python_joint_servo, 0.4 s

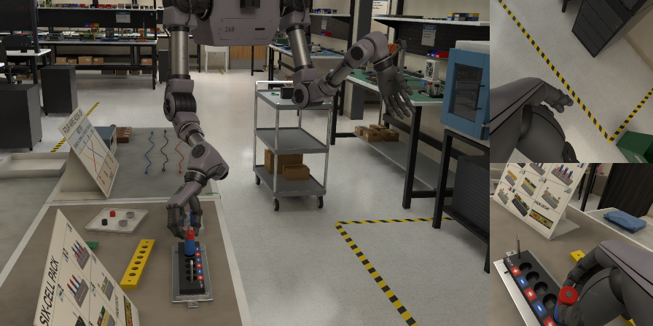R joints 5 7 65 -39 -52 112, 496 -423 91, 39 2 -92, 10 -99 2, 19, tips 15 30 124, 22 65 125, 5 64 125, -12 43 56, -28 40 51. L joints 17 0 114 -20 -106 141, 526 349 388, 81 -4 -58, 45 -61 66, 96, tips 15 12 123, 26 -105 124, 5 -106 125, -16 -106 122, -40 -102 103. Torso joints 766. Base. Camera 1660 -983 672, -81 51 -29, 53 85 2
right.servo_j([0.096, 0.114, 1.136, -0.675, -0.909, 1.950])
right.gripper.move(0.019)
right.move_thumb(0.015, 0.030, 0.124)
right.move_index(0.022, 0.065, 0.125)
right.move_middle(0.005, 0.064, 0.125)
right.move_ring(-0.012, 0.043, 0.056)
right.move_little(-0.028, 0.040, 0.051)
left.servo_j([0.299, -0.002, 1.986, -0.357, -1.854, 2.468])
left.gripper.move(0.096)
left.move_thumb(0.015, 0.012, 0.123)
left.move_index(0.026, -0.105, 0.124)
left.move_middle(0.005, -0.106, 0.125)
left.move_ring(-0.016, -0.106, 0.122)
left.move_little(-0.040, -0.102, 0.103)
torso.move(0.766)
base.move(0.000, 0.000, 0.000)

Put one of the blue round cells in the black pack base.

right.servo_j([0.101, 0.114, 1.117, -0.682, -0.899, 1.959])
right.gripper.move(0.005)
right.move_thumb(0.016, 0.040, 0.122)
right.move_index(0.022, 0.059, 0.124)
right.move_middle(0.005, 0.058, 0.123)
right.move_little(-0.027, 0.040, 0.051)
